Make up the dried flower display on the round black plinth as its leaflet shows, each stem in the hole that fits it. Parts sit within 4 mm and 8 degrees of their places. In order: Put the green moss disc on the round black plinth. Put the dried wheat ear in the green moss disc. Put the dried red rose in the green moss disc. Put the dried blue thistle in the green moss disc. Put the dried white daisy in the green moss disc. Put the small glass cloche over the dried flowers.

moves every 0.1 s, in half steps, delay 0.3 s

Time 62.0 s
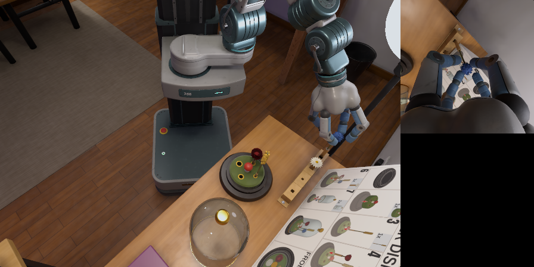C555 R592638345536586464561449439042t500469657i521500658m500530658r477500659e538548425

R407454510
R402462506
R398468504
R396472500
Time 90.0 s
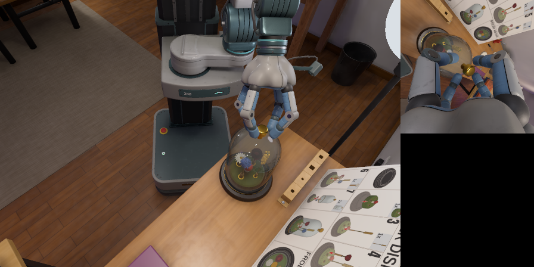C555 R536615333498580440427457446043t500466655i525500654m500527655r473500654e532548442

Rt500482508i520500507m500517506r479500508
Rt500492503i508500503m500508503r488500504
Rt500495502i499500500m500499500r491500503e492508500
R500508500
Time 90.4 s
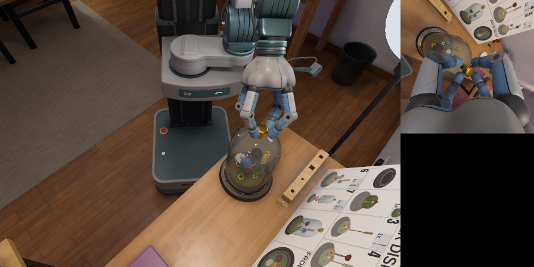C555 R535616332498580440427457446041t500471655i530500656m500530656r472500655e532548442

Rt500497501i496500499e482512499
Re476512497
Rr493500501e472514497
Rt500498500e472512495
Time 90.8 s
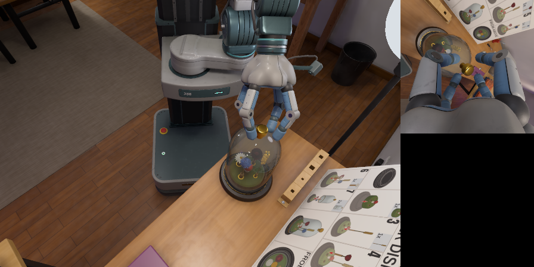C555 R535615333498580439427457446053t500465658i537500658m500536658r466500658e531550443

Re468512495
Re466512493
R500500504e468512499
R499486516r494500502e479512515
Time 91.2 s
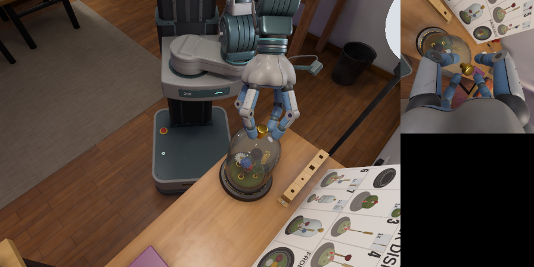C555 R535615333498580439427457446052t500465658i535500658m500535658r465500658e526552442

R499464532t500501500e479516529
R500440546r503500500e472518537
R502432550r505500499e476516537
R502434548t500501500r506500499
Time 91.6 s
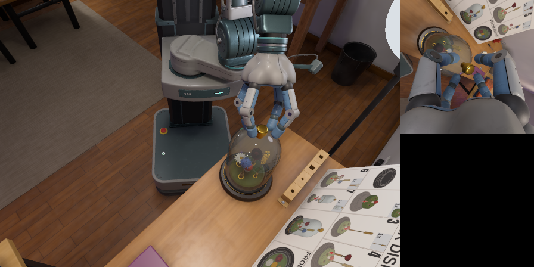C555 R535614334498580440427457446054t500463658i535500658m500535658r460500659e520555443

R502446540
R499462528
R499478516
R500488508
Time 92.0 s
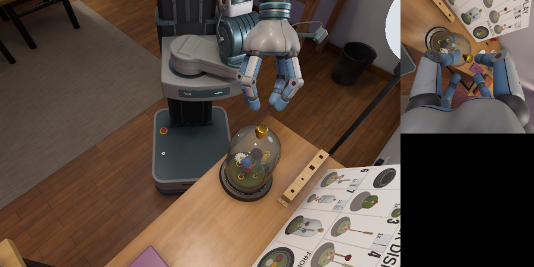C555 R535601344498580439427457446052t500465658i535500658m500535658r464500658e516558450

R500494502e494498498
R500496500e492500496
hold
hold
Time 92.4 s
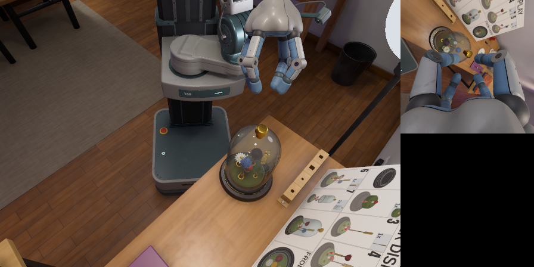C555 R536595348498580440427457446052t500465658i535500658m500535658r465500658e516558453

hold
hold
hold
R500502500
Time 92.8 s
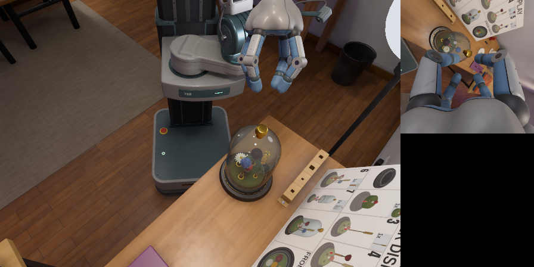C555 R536595348498580440427457446052t500465658i535500658m500535658r465500658e515558452

hold
hold
hold
hold
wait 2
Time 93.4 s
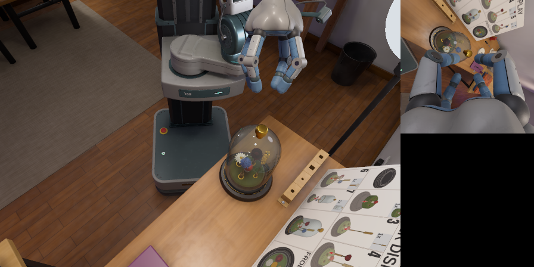C555 R536595348498580440427457446052t500465658i535500658m500535658r465500658e515558452

hold
hold
hold
hold
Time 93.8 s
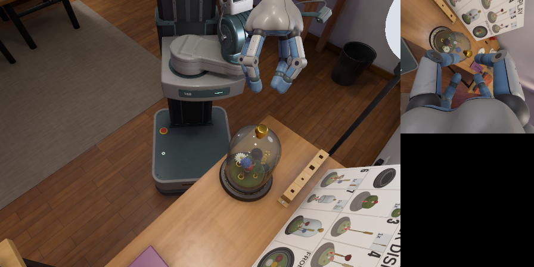C555 R536595348498580440427457446052t500465658i535500658m500535658r465500658e515558452

hold
hold
hold
hold
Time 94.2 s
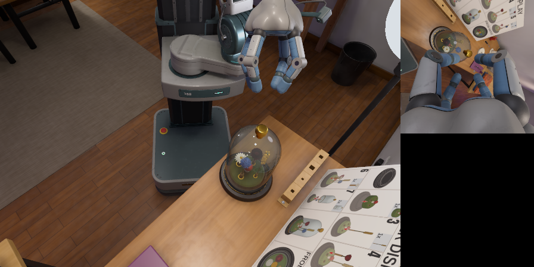C555 R536595348498580440427457446052t500465658i535500658m500535658r465500658e515558452

done
